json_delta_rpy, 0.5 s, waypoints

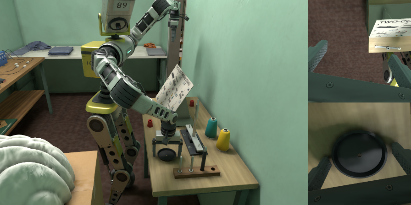R 362 -280 13, 0 0 -100, -98 -17 0, 110. L 313 463 436, 0 0 -100, 0 -100 0, 110. Base. Camera 412 -1095 689, -13 89 -44, 99 16 2

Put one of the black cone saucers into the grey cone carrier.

{"right": {"position": {"x": 0.1, "y": -0.2, "z": 6.9}, "grip": 0.78}}
